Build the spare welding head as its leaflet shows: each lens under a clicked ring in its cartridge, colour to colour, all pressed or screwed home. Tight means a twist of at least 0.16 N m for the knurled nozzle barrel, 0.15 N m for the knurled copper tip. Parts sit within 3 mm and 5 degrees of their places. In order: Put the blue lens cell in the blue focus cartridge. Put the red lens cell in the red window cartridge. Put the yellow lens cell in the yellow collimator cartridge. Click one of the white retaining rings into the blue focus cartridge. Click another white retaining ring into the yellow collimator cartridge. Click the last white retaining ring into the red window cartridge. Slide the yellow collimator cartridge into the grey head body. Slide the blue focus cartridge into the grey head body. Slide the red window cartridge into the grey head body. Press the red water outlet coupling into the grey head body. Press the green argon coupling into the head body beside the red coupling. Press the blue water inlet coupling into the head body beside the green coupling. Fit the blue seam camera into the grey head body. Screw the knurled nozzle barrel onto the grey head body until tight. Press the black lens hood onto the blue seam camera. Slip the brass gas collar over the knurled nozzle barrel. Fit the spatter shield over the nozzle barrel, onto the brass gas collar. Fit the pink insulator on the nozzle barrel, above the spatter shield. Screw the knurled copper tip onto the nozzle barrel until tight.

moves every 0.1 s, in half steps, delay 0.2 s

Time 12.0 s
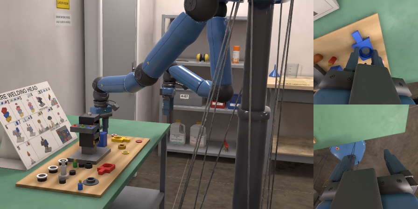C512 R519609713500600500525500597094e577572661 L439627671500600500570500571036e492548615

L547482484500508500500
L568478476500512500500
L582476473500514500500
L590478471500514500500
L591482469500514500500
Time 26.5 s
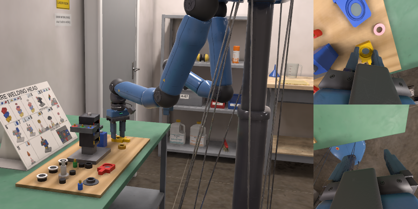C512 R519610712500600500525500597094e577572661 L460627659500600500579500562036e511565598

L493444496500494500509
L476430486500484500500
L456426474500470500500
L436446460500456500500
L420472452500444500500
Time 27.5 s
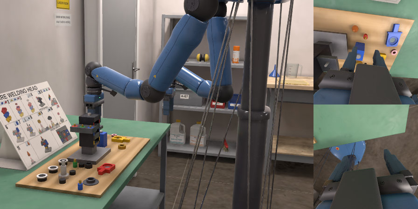C512 R519610712500600500525500597094e577572661 L431608642501600500520500598045e496559597

L425498432500436500500
L437498421500434500500
L449498412499434502500
L462498407499436502500
L471498402500438500500
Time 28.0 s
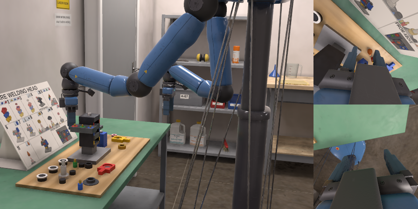C512 R519610713500600500525500597094e577572661 L412607622500600500459500591045e485555590

L477502401500438500500
L481506400500438500500
L487514400498438500500
L499524405498438500500
L526534425500450500500
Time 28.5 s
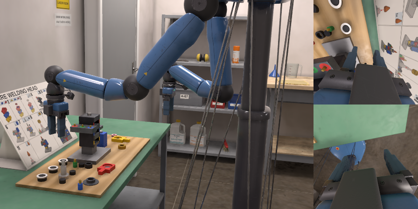C512 R519610712500600500525500597094e577572661 L405609595500600500414500552045e483556579

L549538450500464500500
L551538475498482500500
L538534495
L519520501500500500500
hold
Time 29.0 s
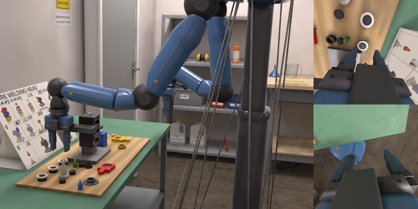C512 R519609712500600500525500597094e577572661 L415619582500600500403500525045e494563573

L498502500
hold
L500502500
L502518500
L502534500
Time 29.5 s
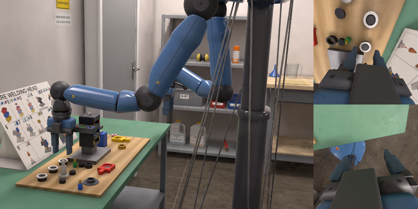C512 R519610712500600500525500597094e577572661 L415620583500600500403500525045e494564573

L502532500
L500522500
L500514500
L500508500
L500504500
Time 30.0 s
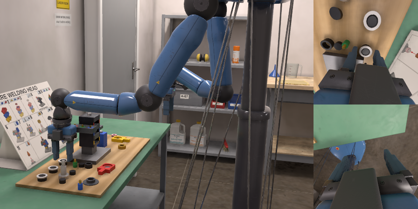C512 R519610712500600500525500597094e577572661 L415627583500600500403500525045e494564573

hold
hold
L500500500500500500486
hold
hold
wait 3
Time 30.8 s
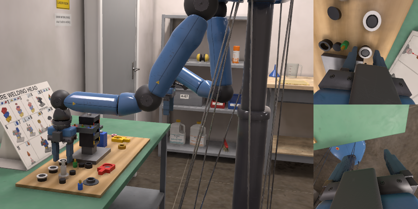C512 R519610712500600500525500597094e577572661 L415628583500600500403500525038e494563573

hold
hold
L500490500
L500480498
L493464489
L482450484500502500500
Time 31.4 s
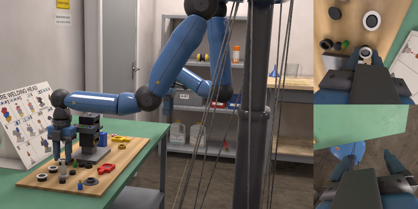C512 R519610712500600500525500597094e577572661 L415626582500600500403500525035e494564573

L464444497500516500500
L453446518500534500500
L464454554500550500500
L483460587500558500500
L499470601498560500500
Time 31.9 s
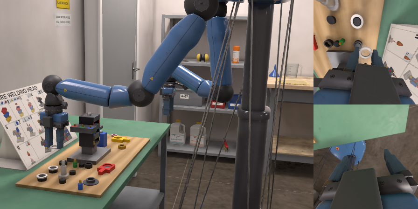C512 R519609712500600500525500597094e577572661 L407612586500600500412500547035e486558575

L508480605500562500500
L518490605502560500500
L524496603502560500500
L526502603500560500500
L530504602500560500500
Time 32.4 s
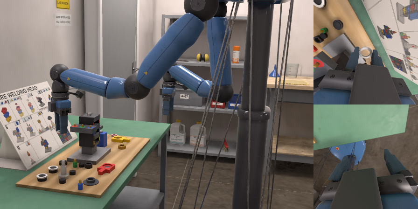C512 R519610713500600500525500597094e577572661 L410607615500600500453500588035e484555587

L538510600500560500500
L543516596502558500500
L548520593502558500500
L554522590500560500500
L555524587500560500500
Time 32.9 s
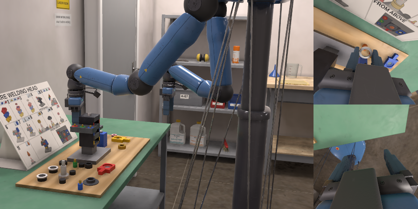C512 R519610713500600500525500597094e577572661 L421611642500600500509500600035e488554599

L555526587502558500500
L555526585502558500500
L554528581500556500500
L541530562500542500500
L524530537502524500500
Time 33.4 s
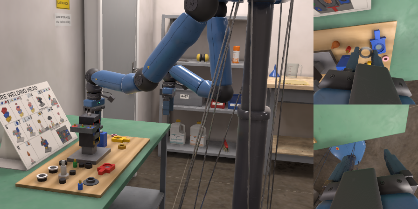C512 R519610712500600500525500597094e577572661 L436618666500600499561501579035e493551611

L512520515502510500500
hold
hold
L500498498500500500500
L500502500
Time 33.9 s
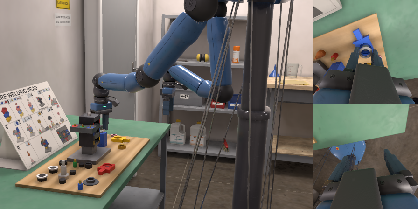C512 R519609712500600500525500597094e577572661 L439623671500600500569500572035e493549614

L500514500
L500524500
L498518500
L498508500
L500504500
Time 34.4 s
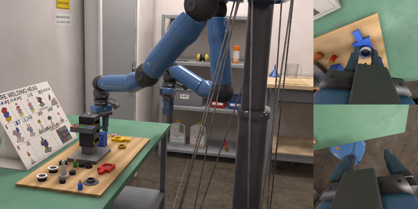C512 R519610713500600500525500597094e577572661 L439627671500600500570500572035e492548615

L502504500500500500510
L502502500500500500507
hold
hold
hold
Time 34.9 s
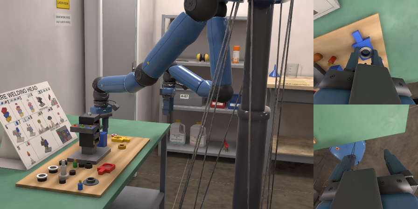C512 R519609712500600500525500597094e577572661 L439627671500600500569500572042e492548615

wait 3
L500494500
L500490500500500500460
L500492500500500500460
L500496500500500500460
hold
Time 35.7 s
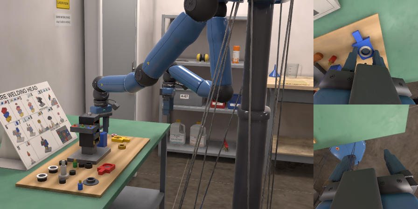C512 R519610713500600500525500597094e577572661 L439626671500600500569500572042e493548614

L500500500500500500463
hold
hold
hold
L500500500
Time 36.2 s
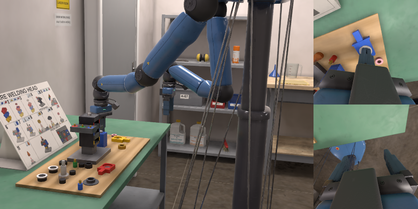C512 R519610712500600500525500597094e577572661 L439626671500600500569500572000e493548614

L500508500
L500516500
L500520500
L500526500
L500516500
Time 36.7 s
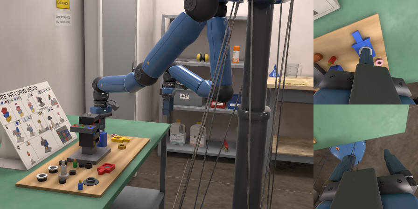C512 R519609712500600500525500597094e577572661 L439627671500600500569500572000e492547615

L500504500
L500502500
hold
hold
hold
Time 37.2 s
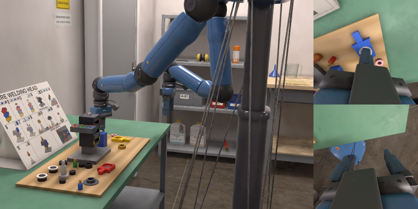C512 R519610713500600500525500597094e577572661 L439627671500600500569500572000e492547615

L501496498
L499488496500500500540
L493468487500498500540
L486454470500494500540
L473460441500486500540
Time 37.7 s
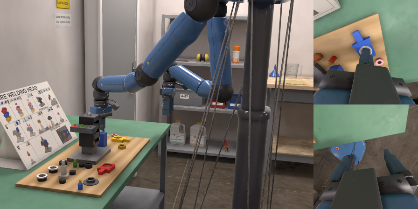C512 R519610713500600500525500597094e577572661 L439625670500600500569500572000e493549613

L460470415500482500533
L453476405500480500500
L453478405500478500500
L453480405500478498500
L453480405498480499500
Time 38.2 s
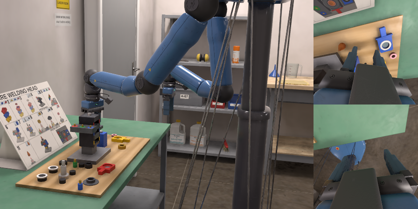C512 R519609712500600500525500597094e577572661 L429616651500600501558500582045e492556601

L455478404498480500500
L457478406500478500500
L459484403500478500500
L462490400498480500500
L472498398498478500500
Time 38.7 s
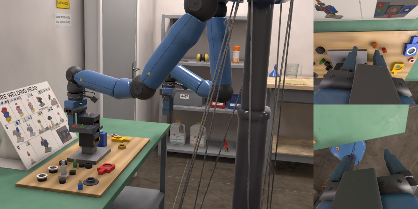C512 R519610713500600500525500597094e577572661 L416610624500600501540499592045e488557589

L480506396500478500500
L490516395500478500500
L496524396498478500500
L501528397498480500500
L502528396500480500500
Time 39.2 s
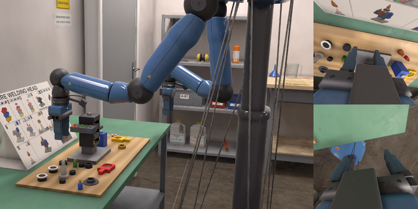C512 R519610712500600500525500597094e577572661 L410612596500600501520499598045e488560578

L503528398500480500500
L502530402498480500500
L502532427498484500500
L501532456498490500500
L501520481
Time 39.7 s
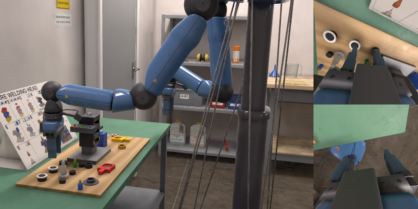C512 R519609712500600500525500597094e577572661 L410620568500600500501500600045e490561568

hold
hold
hold
L502510500
L501520498
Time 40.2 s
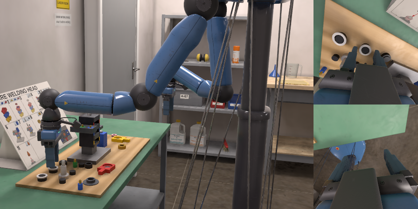C512 R519610713500600500525500597094e577572661 L410624565500600500498500600045e490561567

L501518498
L500510500
hold
hold
L500500500500500500486
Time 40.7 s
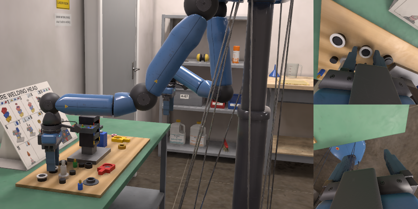C512 R519609712500600500525500597094e577572661 L411628564500600500498500600045e490561567

hold
hold
hold
hold
hold
hold
